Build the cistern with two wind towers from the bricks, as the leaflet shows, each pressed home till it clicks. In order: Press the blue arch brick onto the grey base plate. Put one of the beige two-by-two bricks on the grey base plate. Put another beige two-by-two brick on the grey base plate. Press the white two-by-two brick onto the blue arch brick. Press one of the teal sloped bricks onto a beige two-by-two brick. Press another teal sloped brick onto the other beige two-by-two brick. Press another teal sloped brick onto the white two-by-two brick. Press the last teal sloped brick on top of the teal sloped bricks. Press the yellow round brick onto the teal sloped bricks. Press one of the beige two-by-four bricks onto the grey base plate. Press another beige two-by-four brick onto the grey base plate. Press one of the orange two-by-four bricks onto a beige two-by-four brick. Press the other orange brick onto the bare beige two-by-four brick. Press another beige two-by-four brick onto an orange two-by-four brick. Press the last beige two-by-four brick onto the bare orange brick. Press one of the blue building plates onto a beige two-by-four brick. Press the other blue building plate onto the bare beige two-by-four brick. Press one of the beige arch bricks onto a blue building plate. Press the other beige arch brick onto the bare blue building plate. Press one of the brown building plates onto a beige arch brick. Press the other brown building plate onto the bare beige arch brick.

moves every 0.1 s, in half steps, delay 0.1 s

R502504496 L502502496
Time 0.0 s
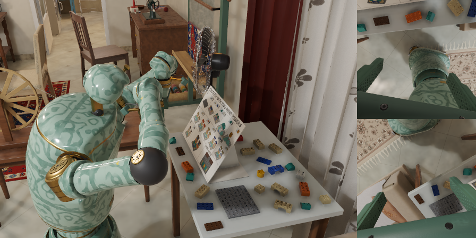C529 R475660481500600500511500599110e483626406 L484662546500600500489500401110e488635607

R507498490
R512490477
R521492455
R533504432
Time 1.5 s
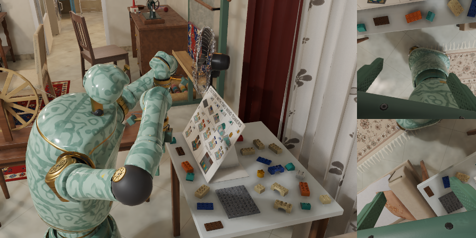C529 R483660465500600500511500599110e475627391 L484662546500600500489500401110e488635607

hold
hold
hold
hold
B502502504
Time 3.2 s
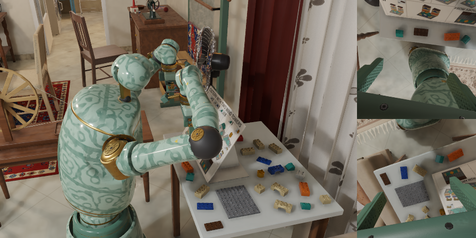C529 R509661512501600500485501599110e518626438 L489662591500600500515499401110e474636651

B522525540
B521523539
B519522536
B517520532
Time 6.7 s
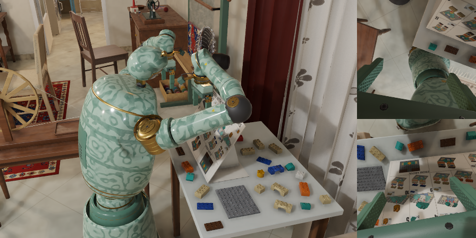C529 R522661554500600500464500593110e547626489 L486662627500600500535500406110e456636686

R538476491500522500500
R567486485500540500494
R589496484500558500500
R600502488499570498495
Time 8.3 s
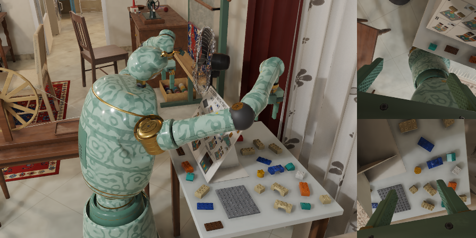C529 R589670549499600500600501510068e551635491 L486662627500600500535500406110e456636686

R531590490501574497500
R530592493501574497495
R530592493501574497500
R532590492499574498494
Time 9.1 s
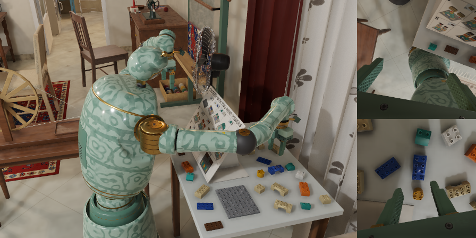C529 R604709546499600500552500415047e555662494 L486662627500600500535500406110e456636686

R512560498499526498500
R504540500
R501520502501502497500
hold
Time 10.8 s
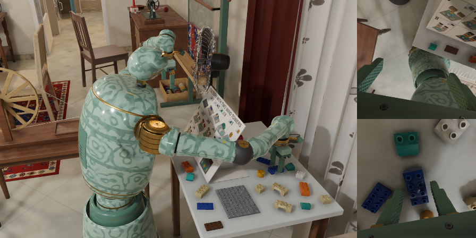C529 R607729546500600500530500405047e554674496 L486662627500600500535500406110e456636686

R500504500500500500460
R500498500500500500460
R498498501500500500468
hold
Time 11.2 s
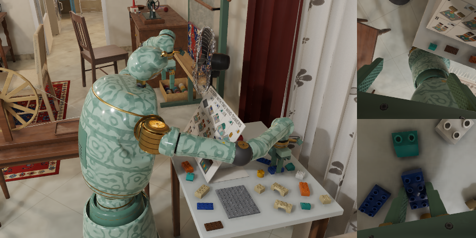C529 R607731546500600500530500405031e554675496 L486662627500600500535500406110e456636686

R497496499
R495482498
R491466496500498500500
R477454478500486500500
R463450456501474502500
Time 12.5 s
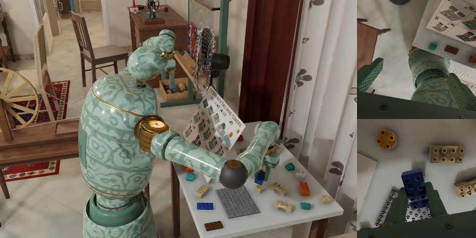C529 R581718513501600500584499445031e541666456 L486662627500600500535500406110e456636686

R428502425499446503500
R421502436500444504500
R411502456501438502500
R405506475501436502500
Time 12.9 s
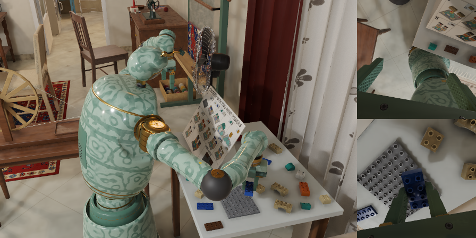C529 R565718499501600500599499483031e526663440 L486662627500600500535500406110e456636686

R417518488499444503500
R435530496499456503500
R461536498501474502500
R484532499501490502500
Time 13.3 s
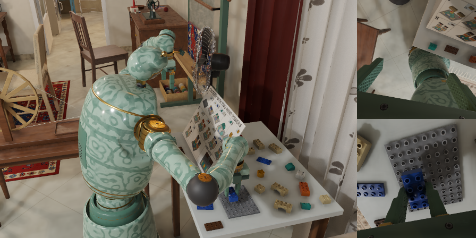C529 R549723496500600500598500521031e516661433 L486662627500600500535500406110e456636686

R496518500
hold
hold
R501496493
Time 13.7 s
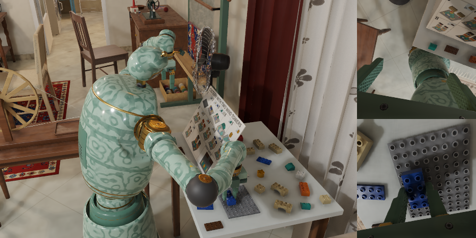C529 R548727496500600500597500523031e515662433 L486662627500600500535500406110e456636686

R501494486500502500500
R501492481
R501492484
R499494489
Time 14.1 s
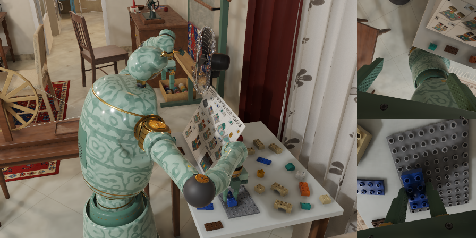C529 R548726493500600500597500522031e513661431 L486662627500600500535500406110e456636686

R500496496
hold
hold
R498500508
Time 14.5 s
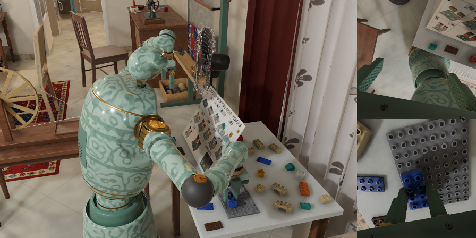C529 R548725492500600500597500522031e512661431 L486662627500600500535500406110e456636686

R495500516500502500500
R494498519
R496498518
hold
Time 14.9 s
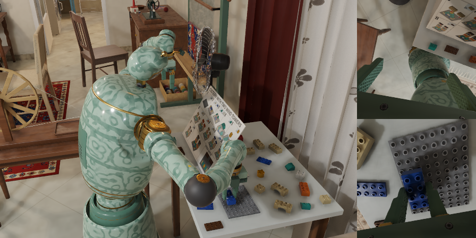C529 R548725496499600500598501521031e514661432 L486662627500600500535500406110e456636686

hold
hold
R502504499
R504510500
R504512498
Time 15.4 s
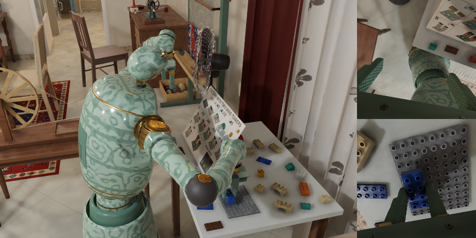C529 R548725496500600500598500521031e515662433 L486662627500600500535500406110e456636686

R500508500
R498508501
R500508500
R501506497
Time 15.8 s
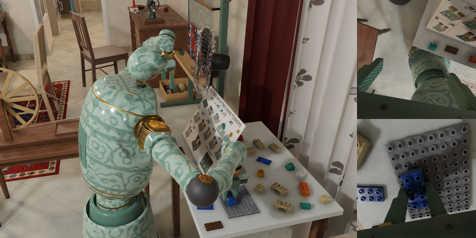C529 R548728496500600500598500521031e516662433 L486662627500600500535500406110e456636686

hold
R500500500
R499500503
R496500502
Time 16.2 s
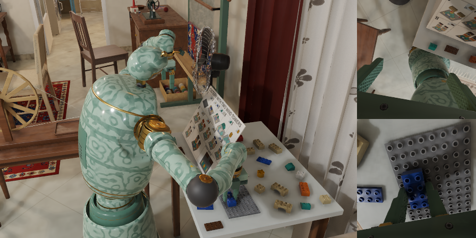C529 R549728496500600500598500521031e516663433 L486662627500600500535500406110e456636686

R496500500
R496500497
R498502496
R499506498
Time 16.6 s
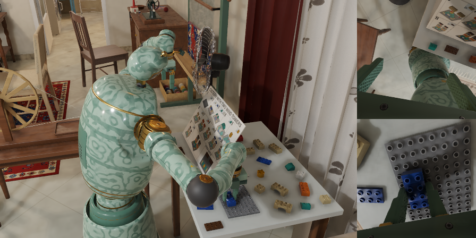C529 R548728496500600500598500521031e516663433 L486662627500600500535500406110e456636686

R500510500
R500516500
R500518500
hold
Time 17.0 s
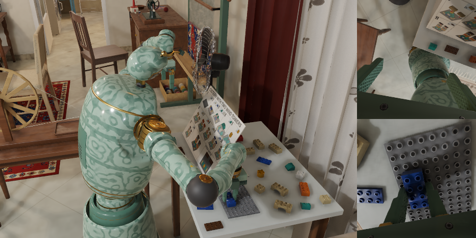C529 R548729496500600500598500521031e516663433 L486662627500600500535500406110e456636686

hold
R500504500
R500496500500500500511
R500494500
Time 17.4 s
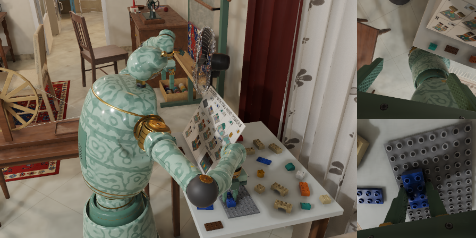C529 R548729496500600500598500521032e516663433 L486662627500600500535500406110e456637686

hold
hold
R500496500
R500482500
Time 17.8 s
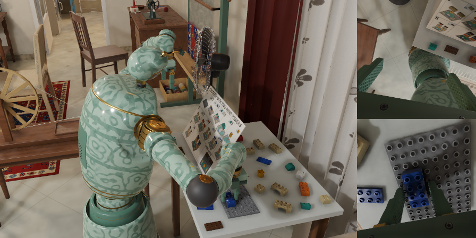C529 R548729496500600500598500521042e516663433 L486662627500600500535500406110e456636686

R504466500500502500500
R521456500500518500500
R538456498500534500500
R540470499500534500500
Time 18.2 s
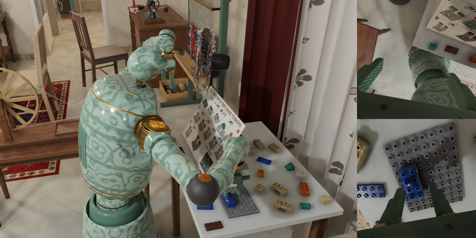C529 R551721496500600500599500512042e516662433 L486662627500600500535500406110e456636686

R536488499500530500500
R530498500499526498500
R525500500499524498503
R536498508500536500500
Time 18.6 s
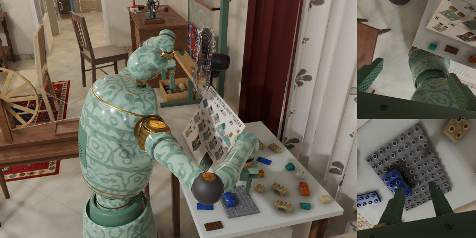C529 R559719496500600500600500490043e520662435 L486662627500600500535500406110e456636686

R553498519500552500500
R564500541499564498500
R566500560499570498500e566514560
R559500568499566498500
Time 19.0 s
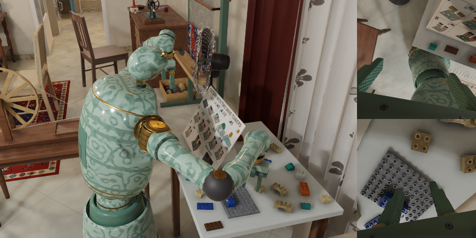C529 R571719503499600500587501451045e528665442 L486662627500600500535500406110e456636686

R550502564498558496503
R531512545499540498500
R516518526501520497500
R505512509
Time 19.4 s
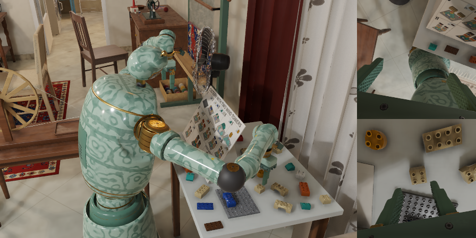C529 R580720514499600500563501422048e539668454 L486662627500600500535500406110e456636686

R501504502
R500500500500500500500
hold
hold
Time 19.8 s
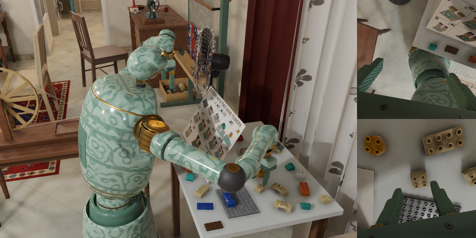C529 R581721515500600500562500421048e540669455 L486662627500600500535500406110e456636686

hold
R503506496500502500500
R505518493
R503528494500502500500
R503534496
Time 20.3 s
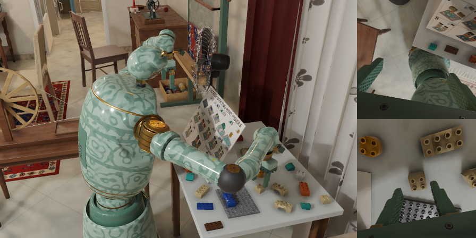C529 R581724514500600500561500421048e540670455 L486662627500600500535500406110e456636686

R502532499
R499526498
R497512499
R497504499500500500460
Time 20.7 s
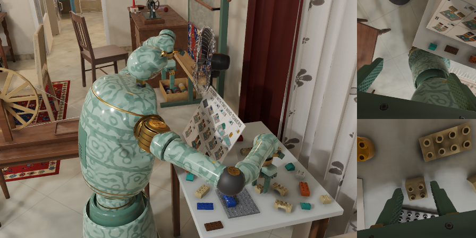C529 R582731514500600500561500421048e539673456 L486662627500600500535500406110e456636686

R500500500500500500460
R500498500500500500469
hold
R497496499
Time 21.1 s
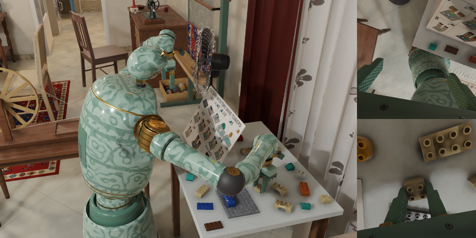C529 R582731514499600500561500421031e539673456 L486662627500600500535500406110e456636686

R493482499500506500500
R486468496500516500500
R476466485499536498500
R467470477499556498500
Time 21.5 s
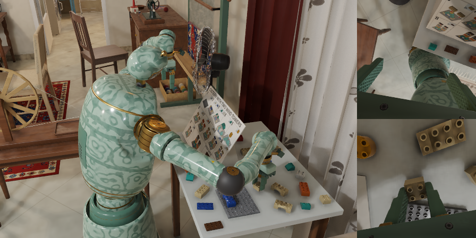C529 R580726513500600500553500415031e539672454 L486662627500600500535500406110e456636686

R469480476500556500500
R474488480501546502500
R481494485500534500500
R483496489500528500500
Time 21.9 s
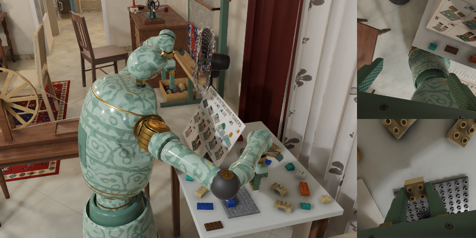C529 R574722508500600500518500402031e534670449 L486662627500600500535500406110e456636686

R477496487500538500500
R469494485500552500500
R460494485500564500500
R455492488500572500500
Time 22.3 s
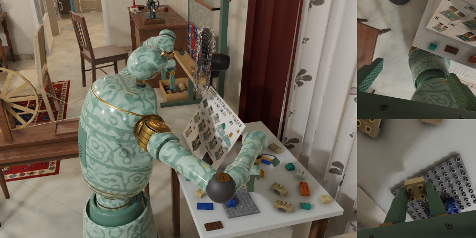C529 R568722505500600500485500401031e531670445 L486662627500600500535500406110e456636686

R450490495500576500500
R449490502500576500500
R448492509500576500500
R447494515501576502500
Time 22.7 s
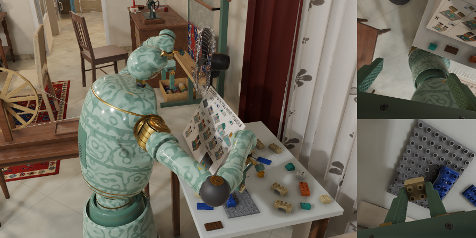C529 R557720505501600500434500425031e526669440 L486662627500600500535500406110e456636686

R446494517501574502500
R450498517500568500500
R464506512500550500500
R477514508501530502500e500502500
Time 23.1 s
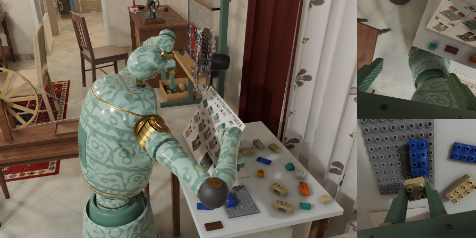C529 R546720508501600500405501469031e524670440 L486662627500600500535500406110e456636686

R488510504501514502500
hold
hold
hold
R503504501
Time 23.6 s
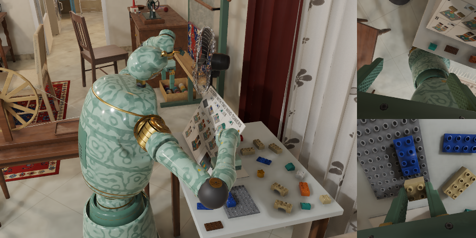C529 R544721509500600500402500478031e524671440 L486662627500600500535500406110e456636686

R505508502500502500500
R504514503
R500520500
R499524498
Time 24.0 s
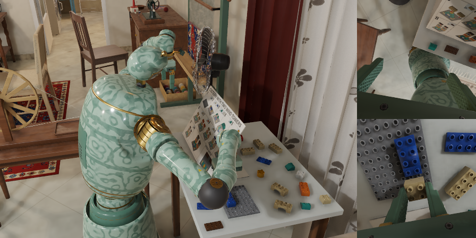C529 R545723509500600500402500479031e525672440 L486662627500600500535500406110e456636686

R500520496
R500514496
R501506497
R500504500
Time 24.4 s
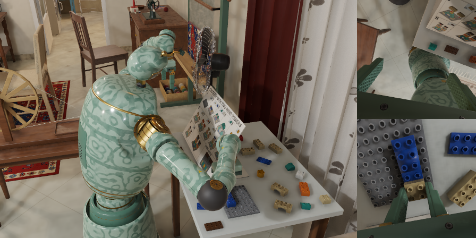C529 R545728509500600500402500479031e524673440 L486662627500600500535500406110e456636686

R500506500
R497508499
R497512499
R497516499
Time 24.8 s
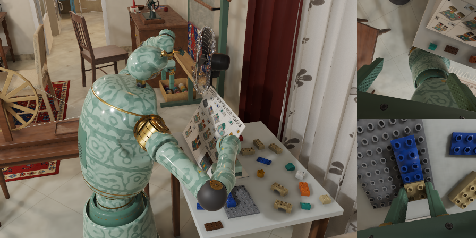C529 R546729509500600500402500479031e524673440 L486662627500600500535500406110e456636686

R498516501
hold
R497514499
hold
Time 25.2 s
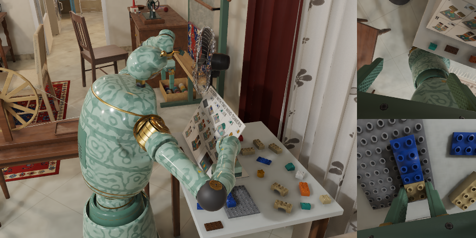C529 R546729509500600500402500479031e524673440 L486662627500600500535500406110e456636686

hold
R497504499
R497496499498498501512
R497494499
R498494501500500500500
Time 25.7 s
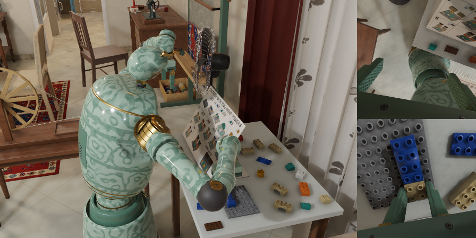C529 R545729509500600500402500478043e524673440 L486662627500600500535500406110e456636686

hold
R500498500
R501486497
R504470495
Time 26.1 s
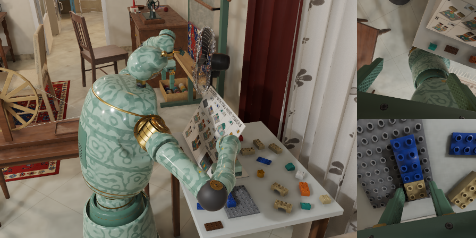C529 R545728509500600500402500479043e524673440 L486662627500600500535500406110e456636686

R514450484
R525436471500500500503
R534432457
R541434449
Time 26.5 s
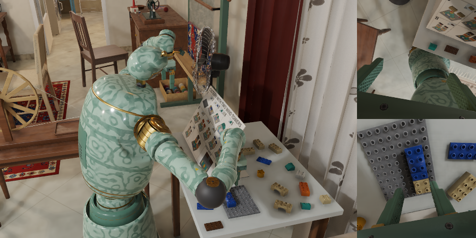C529 R549717504500600500402500478046e522668438 L486662627500600500535500406110e456636686

R545446444
R545468444
R533516460
R516556478
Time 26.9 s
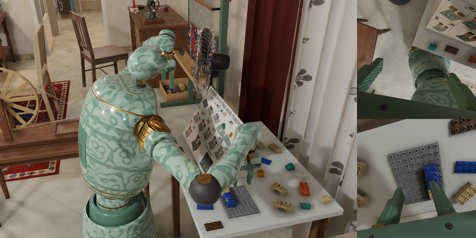C529 R559708493500600501402500478046e518662434 L486662627500600500535500406110e456636686

R504558491
R499540498
R498520501
hold
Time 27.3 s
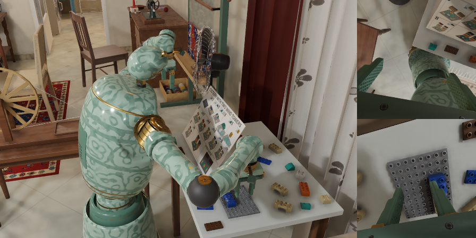C529 R560718491500600500402500478046e517663433 L486662627500600500535500406110e456636686

hold
hold
B499498504
B497492514
B494484528
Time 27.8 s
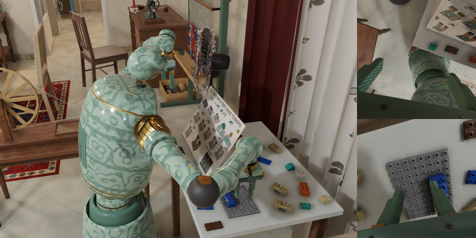C529 R561719491500600500402500478046e517663433 L486662627500600500536500407110e455636685

B492476542
B490469554
B488463563
B487459570
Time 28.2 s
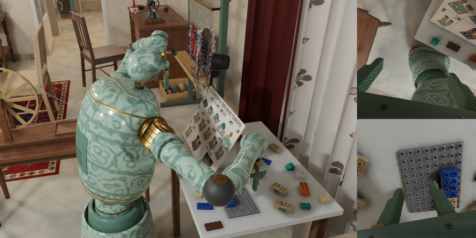C529 R567719498500600500406500467046e530663435 L476662624500600500547500412110e439636678

B487458572
B487458571
B487460568
B489465559
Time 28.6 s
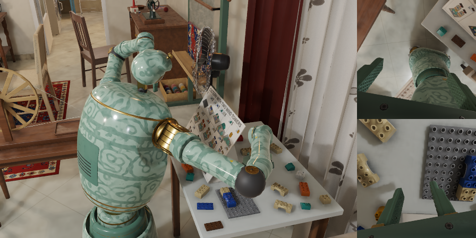C529 R574717510500600500415501448046e550660438 L459662614501600501564500423110e412635660

B492473545
B494482532
R496498496500500498500 B496491518
hold
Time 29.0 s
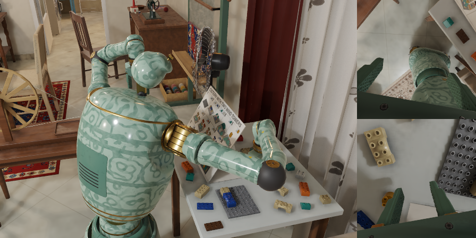C529 R580718520500600500423500436046e566661445 L451662606500600500575500434110e396635644

hold
hold
hold
hold
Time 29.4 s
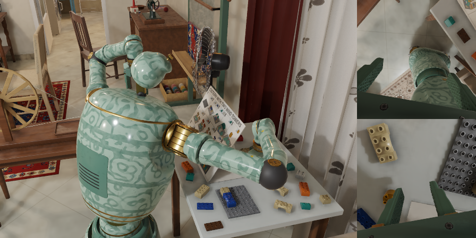C529 R580718521500600500424500435046e567661446 L450662606500600500575500434110e395636642

R498502496
hold
hold
hold
R506494494500496500500 L498504498
